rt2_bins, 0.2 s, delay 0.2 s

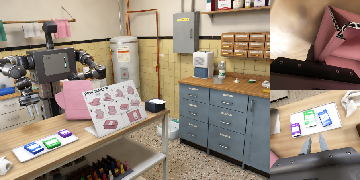R 604 -383 158, 53 -2 -85, -2 -100 1, 26. L 460 -104 31, 32 -36 -87, 74 68 0, 9. Base. Camera 1968 -767 643, -72 64 -28, 68 73 -5

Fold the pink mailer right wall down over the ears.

0 128 128 128 128 128 128 194 159 127 128 128 128 169 235 128 128 128
